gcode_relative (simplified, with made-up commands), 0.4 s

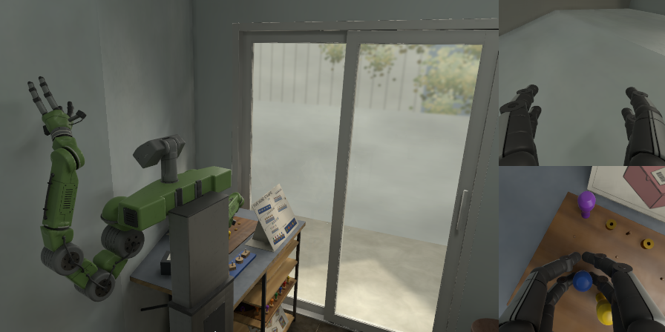R 283 -669 40, 33 21 -92, 54 -84 0, 0, tips 18 -8 147, 18 8 147, -18 15 148, -18 -13 148. L 262 284 950, 66 -31 68, 26 -76 -60, 126, tips 18 74 147, 18 -74 147, -18 -74 147, -18 74 147. Base. Camera -952 1047 1099, 50 -82 -28, -85 -52 2

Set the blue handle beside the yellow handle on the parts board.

T1 G91 G1 X-0.1 Y-0.1 Z-0.3 A0.0 B0.0 C0.0 S5.9
T1 M100 (thumb) 0.0 -2.4 -0.8
T1 M100 (index) 0.0 3.5 -0.2
T1 M100 (middle) 0.0 6.7 1.1
T1 M100 (ring) 0.0 -6.5 1.3
T2 G91 G1 X0.0 Y0.4 Z-0.1
